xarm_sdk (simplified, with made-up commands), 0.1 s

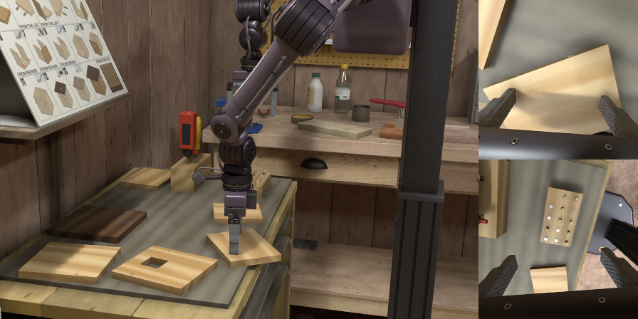R 371 -55 249, -1 0 -100, -94 -34 0, 110. L 281 376 40, -1 0 -100, 23 -97 0, 109. Base. Camera -108 1699 595, 27 -93 -26, -96 -29 2
right.set_servo_cartesian([370.8, -55.4, 248.8, 179.8, 0.2, -70.1])
right.set_gripper_position(850)
left.set_servo_cartesian([280.9, 375.8, 39.9, 180.0, 0.4, 13.2])
left.set_gripper_position(846)
base.move(0.0, 0.0, 0.0)

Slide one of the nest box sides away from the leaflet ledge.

right.set_servo_cartesian([371.0, -54.4, 248.8, 179.7, 0.1, -70.1])
left.set_servo_cartesian([274.1, 377.2, 32.0, 179.6, 1.6, 12.2])
left.set_gripper_position(850)
base.move(-0.1, 0.1, 0.0)
